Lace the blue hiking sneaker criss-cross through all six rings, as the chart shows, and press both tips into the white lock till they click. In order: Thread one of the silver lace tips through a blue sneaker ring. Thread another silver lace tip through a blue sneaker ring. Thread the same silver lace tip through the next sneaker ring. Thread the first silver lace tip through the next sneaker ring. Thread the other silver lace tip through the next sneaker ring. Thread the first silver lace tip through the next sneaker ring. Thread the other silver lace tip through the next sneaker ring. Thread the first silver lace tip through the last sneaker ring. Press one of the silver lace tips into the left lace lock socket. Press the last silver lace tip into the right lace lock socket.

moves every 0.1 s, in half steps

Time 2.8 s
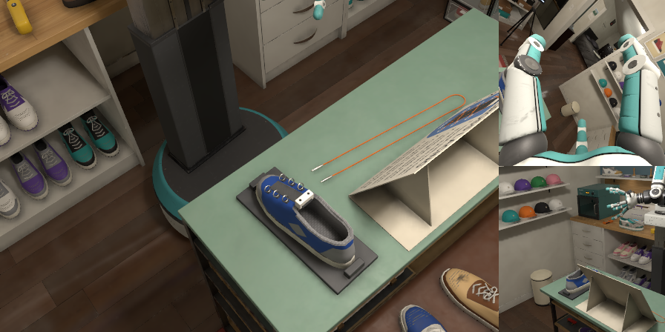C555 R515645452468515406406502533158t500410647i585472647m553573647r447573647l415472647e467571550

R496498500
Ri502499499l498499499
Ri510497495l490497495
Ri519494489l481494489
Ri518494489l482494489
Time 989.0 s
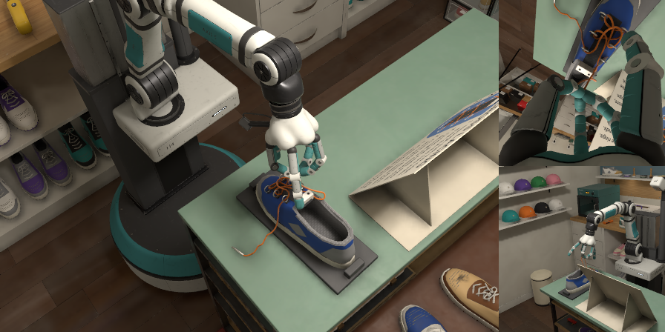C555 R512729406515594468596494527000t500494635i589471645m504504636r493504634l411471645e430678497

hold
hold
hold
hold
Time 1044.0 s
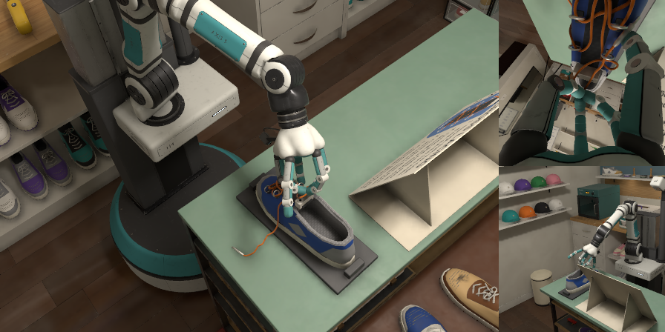C555 R515740400516577439597476496000t500494635i589471645m504504636r493505634l411471645e426677502

R496500502
R496500502
R496500502
R496500502500502500500
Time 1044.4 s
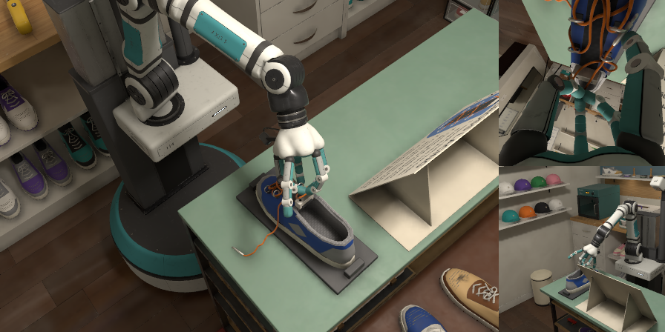C555 R515740401516577439597476496000t500494635i589471645m504504636r493505634l411471645e426677502

R496500502
R496500502
R494500502
R494500502
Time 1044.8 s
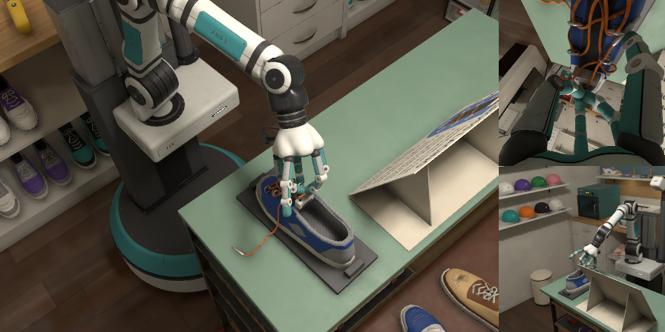C555 R515741401516577439597476495000t500494635i589471645m504504636r493505634l411471645e426677502

R496500502500502500500
R496500502t500509492m494493494r507496494
hold
R496498502
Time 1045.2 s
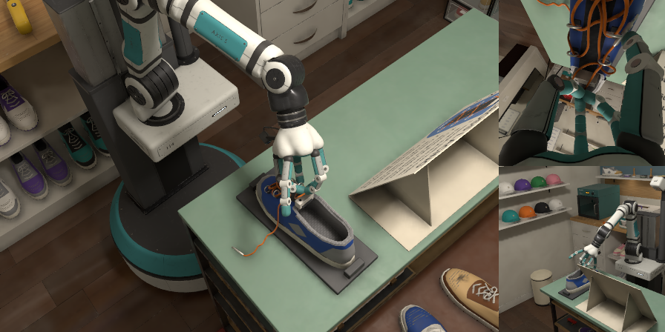C555 R515741402515578439597476494000t500494635i589471645m504504636r493505634l411471645e426676502

hold
hold
hold
Rt500510492r507495494
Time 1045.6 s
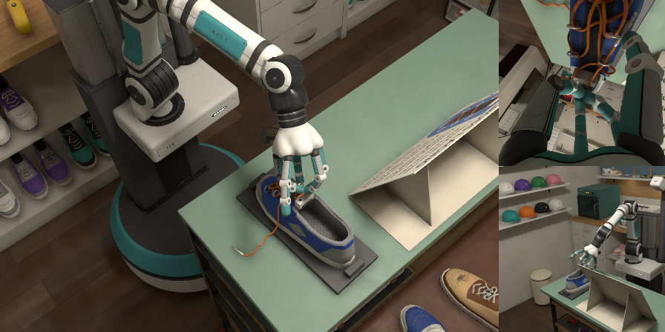C555 R515741402515578439597476494000t500494635i589471645m504504636r493505634l411471645e426676503

hold
hold
Rt500510491m493492493
Rr507495493
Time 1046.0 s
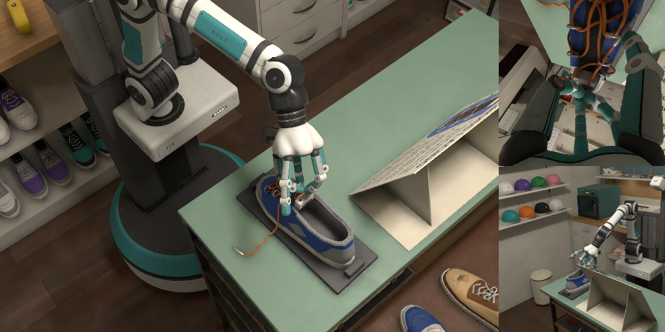C555 R515741402515578439597476494000t500494635i589471645m504504636r493505634l411471645e426676503

hold
Rt500511491
R496498500500502500500r508494493
R496500500502504500500
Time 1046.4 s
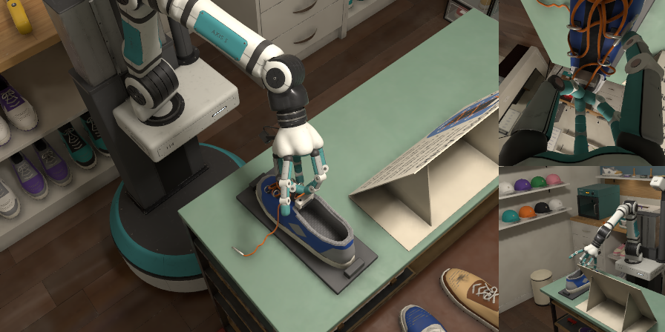C555 R514741402515578439597477494000t500494635i589471645m504504636r493505634l411471645e426676503

R496500502504510500500t500511490m493491492
R494500502506514502500
R494500502506516502500r508494492
R492502504506520502500
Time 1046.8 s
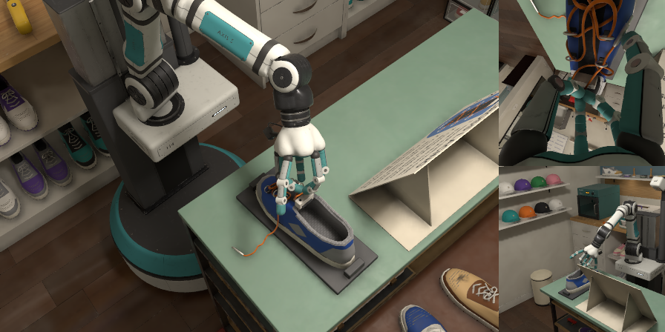C555 R514742403507580441596478481000t500494635i589471645m504504636r493505634l411471645e428677501

R492502504508520502500
R492502502508516502500
R492502502508514502500
R492502504510510499500
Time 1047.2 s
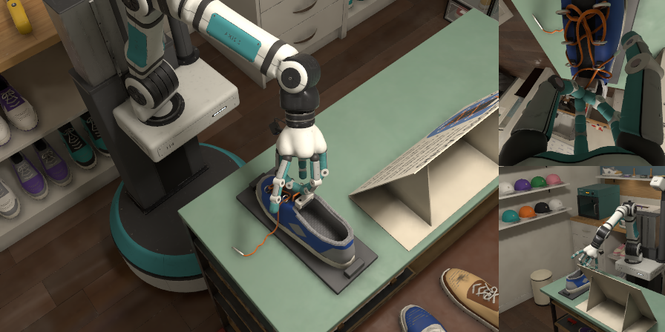C555 R512743404499584446593481469000t500494635i589471645m504504636r493505634l411471645e432678499

R494502502510508499500
R492502500510506499500m492491492
R492502502510504499500
R492502504510504499500
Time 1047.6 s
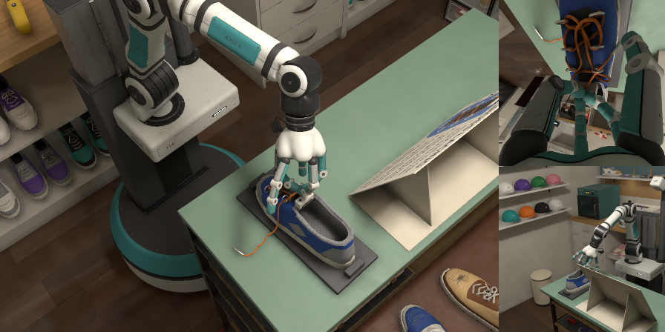C555 R511744404497588453592483463000t500494635i589471645m504504636r493505634l411471645e433679497

R494504504510504497500
R494504502508502498500
R492504502508498500500
R494504504508498500500
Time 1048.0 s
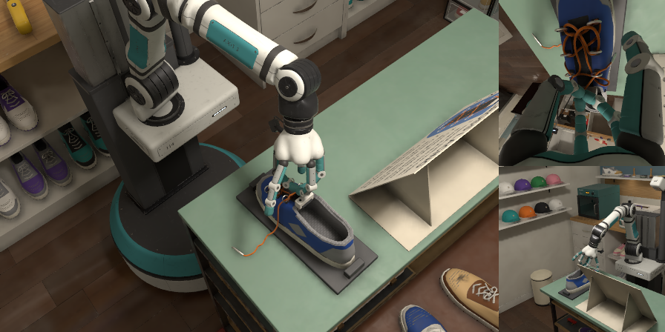C555 R510745405498591459591485462000t500494635i589471645m504504636r493505634l411471645e433679496

R496502502
R496502502504498500500
hold
hold
